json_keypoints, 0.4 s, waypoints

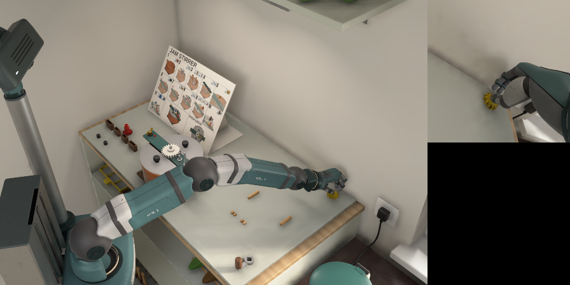R 854 249 40, 37 11 -92, 89 26 38, 9, tips 15 37 123, 24 61 126, 6 62 126. Base. Camera 299 -886 1270, 9 76 -64, 99 -15 -4
{"arm": {"points": [809.4, 236.0, 150.4, 840.6, 245.3, 34.0, 866.7, 252.9, 45.3], "thumb": [15.0, 37.1, 123.3], "index": [24.0, 61.3, 125.6], "middle": [6.3, 61.8, 125.5]}, "base": [0.0, 0.0, 0.000]}

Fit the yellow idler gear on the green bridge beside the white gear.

{"arm": {"points": [771.3, 234.3, 146.7, 797.6, 241.9, 28.3, 832.2, 251.9, 43.0], "thumb": [15.4, 27.3, 125.2], "index": [24.1, 61.5, 125.7], "middle": [6.8, 61.5, 126.0]}, "base": [0.0, 0.0, -0.001]}
